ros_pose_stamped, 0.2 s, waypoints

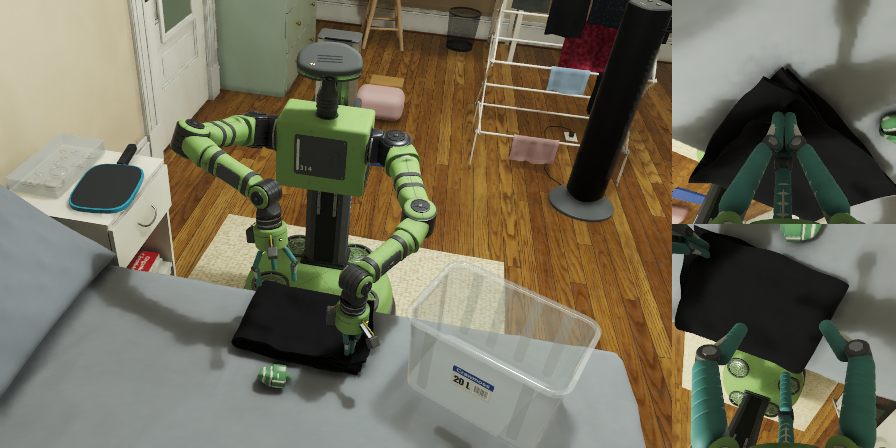R 522 -28 174, 20 17 -97, 77 -64 4, 89. L 604 186 46, 0 0 -100, 94 -34 0, 2. Camera 1692 281 1222, -80 -11 -58, -18 98 6
right_pose: {position: {x: 0.5224, y: -0.0275, z: 0.1743}, orientation: {x: -0.897, y: -0.423, z: -0.126, w: 0.035}}
right_gripper: {position: 0.0887}
left_pose: {position: {x: 0.6040, y: 0.1859, z: 0.0463}, orientation: {x: -0.819, y: -0.574, z: -0.002, w: 0.000}}
left_gripper: {position: 0.0020}

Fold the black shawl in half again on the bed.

right_pose: {position: {x: 0.5229, y: -0.0272, z: 0.1741}, orientation: {x: -0.895, y: -0.424, z: -0.130, w: 0.042}}
left_pose: {position: {x: 0.6023, y: 0.1845, z: 0.0343}, orientation: {x: -0.819, y: -0.574, z: -0.002, w: 0.000}}
left_gripper: {position: 0.0001}
